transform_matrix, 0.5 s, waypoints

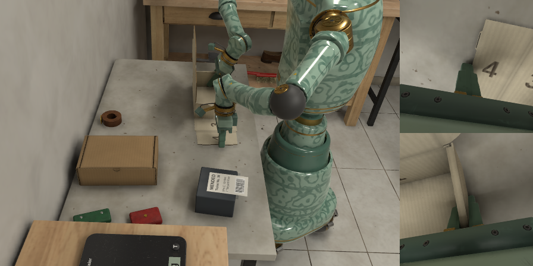R 414 -77 22, 51 3 -86, 6 -100 1, 9. L 374 303 13, -1 15 -99, 6 -99 -15, 0. Base. Camera 476 1361 911, -2 -78 -63, -100 -1 5
right matrix: 0.855 0.059 0.515 0.414 0.054 -0.998 0.026 -0.077 0.515 0.006 -0.857 0.022; gripper: 0.009
left matrix: 0.998 0.061 -0.010 0.374 0.061 -0.987 0.148 0.303 -0.001 -0.148 -0.989 0.013; gripper: 0.000
base: 0.000 0.000 0.000

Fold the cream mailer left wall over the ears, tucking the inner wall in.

right matrix: 0.833 0.060 0.551 0.416 0.054 -0.998 0.026 -0.079 0.551 0.008 -0.834 0.013; gripper: 0.006
left matrix: 0.998 0.060 -0.006 0.375 0.061 -0.998 0.019 0.297 -0.005 -0.020 -1.000 0.038
